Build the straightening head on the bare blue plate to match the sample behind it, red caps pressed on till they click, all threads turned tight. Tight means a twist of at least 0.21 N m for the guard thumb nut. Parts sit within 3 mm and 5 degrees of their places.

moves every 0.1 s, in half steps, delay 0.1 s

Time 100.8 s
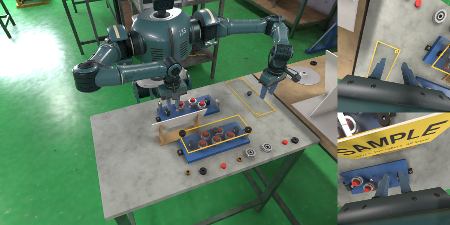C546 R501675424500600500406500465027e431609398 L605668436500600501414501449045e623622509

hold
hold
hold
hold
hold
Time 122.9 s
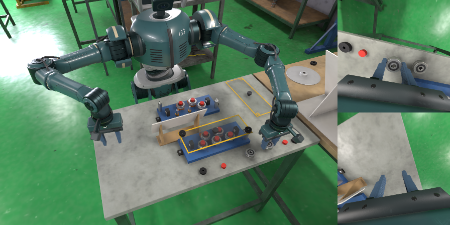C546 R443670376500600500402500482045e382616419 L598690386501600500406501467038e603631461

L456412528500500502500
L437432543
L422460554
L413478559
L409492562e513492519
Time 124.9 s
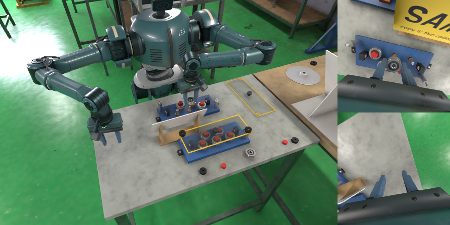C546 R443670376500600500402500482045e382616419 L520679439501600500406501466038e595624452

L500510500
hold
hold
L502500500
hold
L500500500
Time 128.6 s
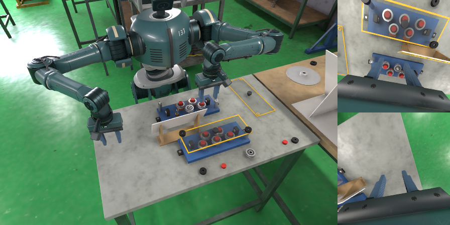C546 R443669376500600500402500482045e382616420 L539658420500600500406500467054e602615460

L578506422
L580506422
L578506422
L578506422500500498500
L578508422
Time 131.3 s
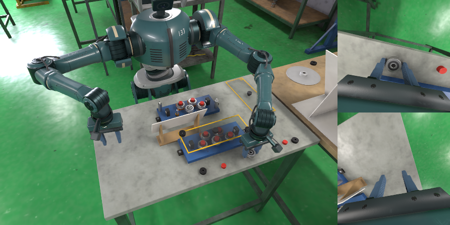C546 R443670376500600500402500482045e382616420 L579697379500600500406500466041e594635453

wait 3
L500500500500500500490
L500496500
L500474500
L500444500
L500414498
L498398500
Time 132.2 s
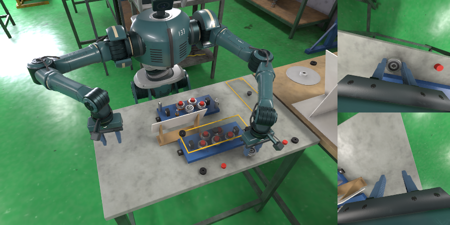C546 R443670376500600500402500482045e382616419 L579692379500600500406500467039e595632453

L493392505
L481396513
L462412527500498500500
L443428540500496500500
L427454553500494500500
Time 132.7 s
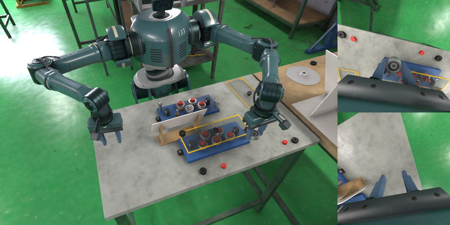C546 R443670376500600500402500482045e382616419 L575667382500600500406500466039e597621454

L417474559500494502500e513482515
L412488564502494502500e508488510
L412492564502494502500
L410492564502494500500
L410494564500494500500
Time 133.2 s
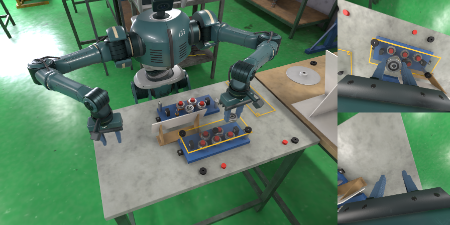C546 R443669376500600500402500482045e382616420 L555659397500600500408500461039e600617457

L410492564500494500500
L411492562500494502500
L412492562502494502500
L410494564502494502500
L411494562500494500500
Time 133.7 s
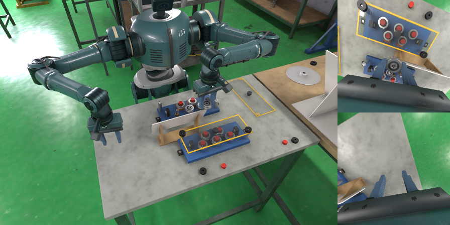C546 R443670376500600500402500482045e382616419 L530657416500600500410500456039e594614452

L412496562500494500500
L414506563500494500500
L420522558
L439554543502496502500
L462582527
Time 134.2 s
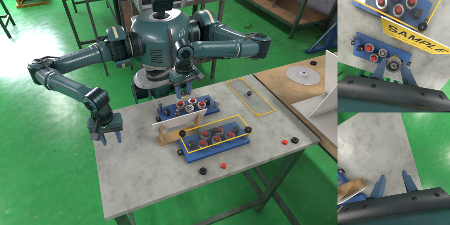C546 R443670376500600500402500482045e382616419 L510659430501600499412500452039e583613445

L485594513
L495586505500500500500e499536496
L500558500e500524498
L500528498
L500510500
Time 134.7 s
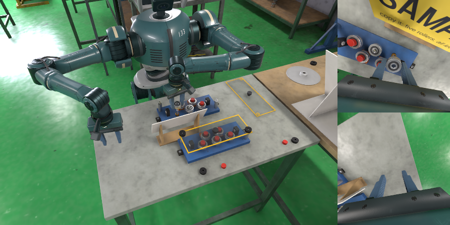C546 R443669376500600500402500482045e382615419 L505679434500600501413500451039e580623443

L502506500
hold
hold
hold
L500504500
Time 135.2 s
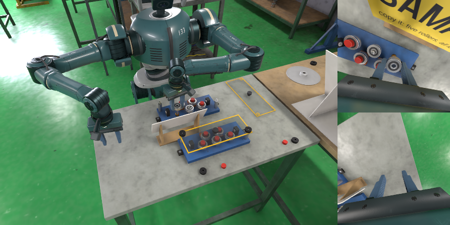C546 R443670376500600500402500482045e382615420 L505681434500600500413500451039e580623443

L502510500
L502514500
L500516500
L500518500
L500520500
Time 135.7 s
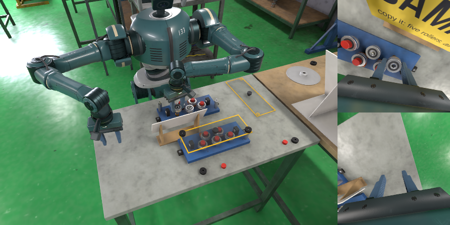C546 R443670376500600500402500482045e382615420 L505684434500600500413500451039e581625443

L500526500
L500530500
L500524500
L500514500
hold
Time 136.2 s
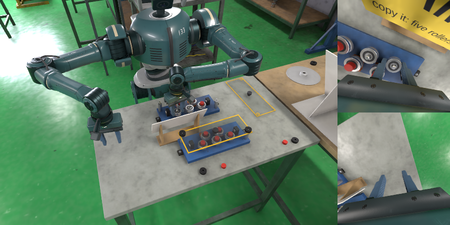C546 R443670376500600500402500482045e382615420 L505690434500600500413500451039e580629443

hold
L500504500500500500510
L500504500500500500508
L500502500
hold
L500484500
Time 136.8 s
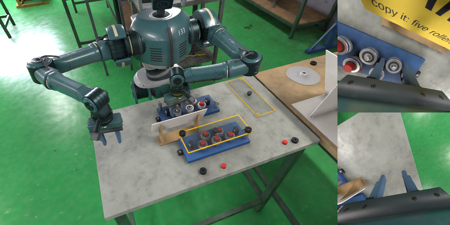C546 R443670376500600500402500482045e382615419 L505691434500600500413500451047e580629443

L500458500
L500430500498500500487
L500408500
L501396496
L503392493
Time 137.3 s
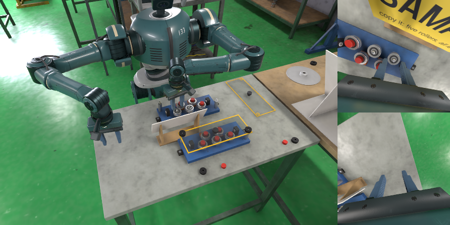C546 R443670376500600500402500482045e382615419 L505678434500600499413500451034e581622443

L515402476502502500500
L532420453502504500500
L546452432502506500500
L555484417500506500500
L560510412500506500500
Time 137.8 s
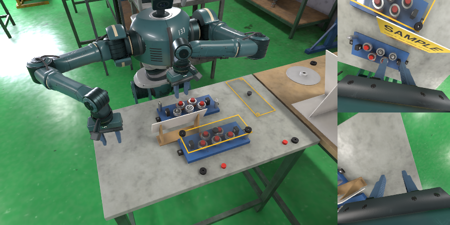C546 R443670376500600500402500482045e382615420 L512655423500600500411500454034e584612446

L560522410500506498500
L560524412500506498500
L560524412498506500500
L560524410498506500500
L560526410498508500500
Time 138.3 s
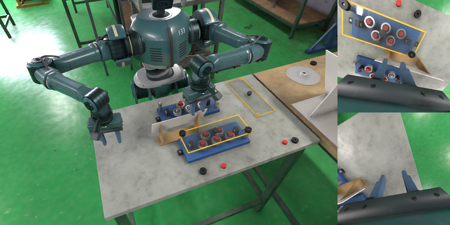C546 R443670376500600500402500482045e382615420 L526659402500600501409500458034e586616447

L558524409498508500500
L558524409498506500500
L558528411498506498500
L556534413498506498500
L548550422498506500500
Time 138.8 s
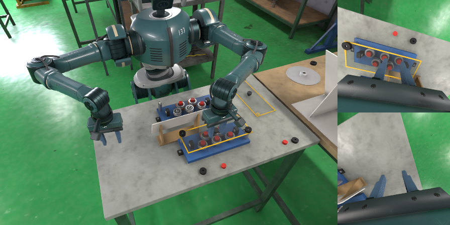C546 R443670376500600500402500482045e382615420 L542666379500600501407500463034e581619443

L536572440498504500500
L523590464498504498500
L509592483
L501576494
L498544498
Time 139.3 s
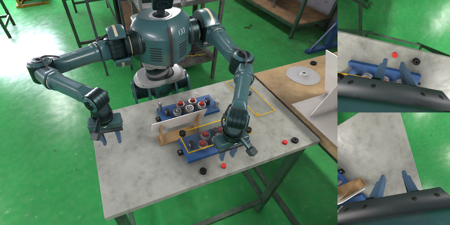C546 R443670376500600500402500482045e382615419 L550684366500600501406500467034e570627438

L500518500
L500506500
L500504500
hold
hold
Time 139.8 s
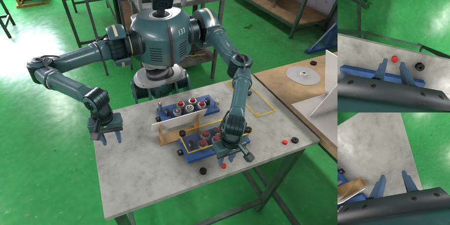C546 R443670376500600500402500482045e382615419 L550690366500600500406500467034e569630438

hold
L498514500
L496530497
L496536497
L498530498500500500479
L500520500
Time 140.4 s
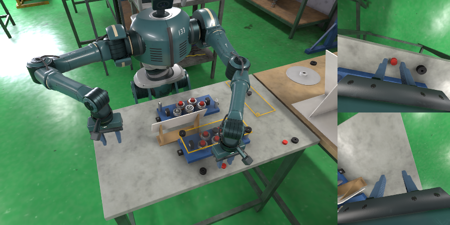C546 R443670376500600500402500482045e382615419 L549696365500600500406500467034e567633438

L500510500
hold
hold
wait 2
L500474500500500500490
L500444500
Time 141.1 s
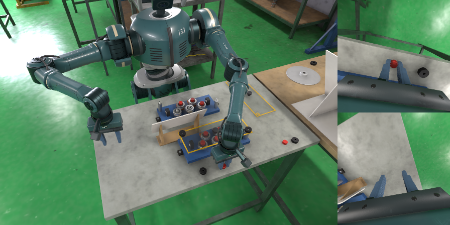C546 R443670376500600500402500482045e382615420 L549697365500600500406500467019e566634438

L500414498
L498400502
L495394507
L488396518
L474410540
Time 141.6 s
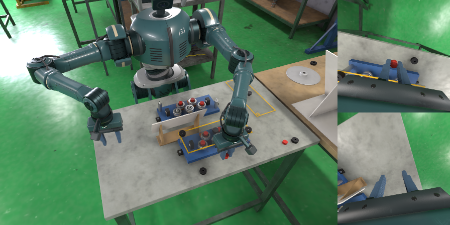C546 R443670376500600500402500482045e382615420 L549676366500600500406500467019e570623438

L460428559500500502500
L451456576
L444476587
L442488591
L439490592
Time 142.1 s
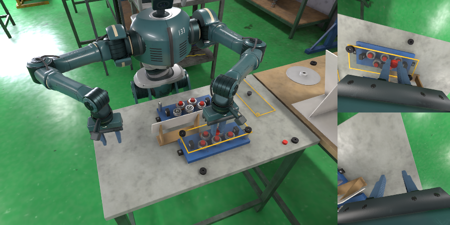C546 R443670376500600500402500482045e382615420 L539660382500600499406500467019e581616444

L439492592
L439494592
L439494592
L440494590
L439492592e491486496
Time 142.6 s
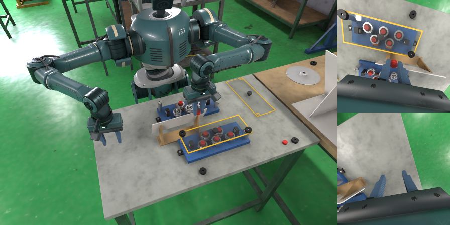C546 R443670376500600500402500482045e382615420 L522657408500600499406500467019e586615447

L437496592
L438506590
L443524585
L459554563
L474582542
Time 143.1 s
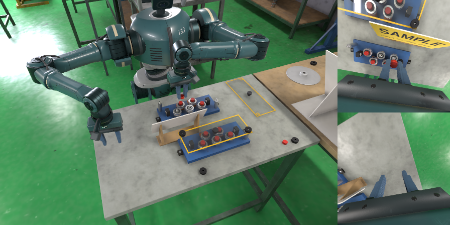C546 R443670376500600500402500482045e382615419 L509659429500600500406500467019e582613444

L486594520
L495588507
L500558500
L502528498
L500510498
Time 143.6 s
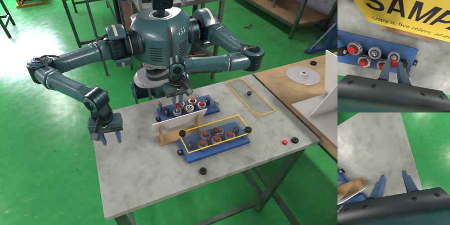C546 R443670376500600500402500482045e382615419 L505679434500600500406500467019e581624443

L500506500
hold
hold
hold
L498506502
L498512502
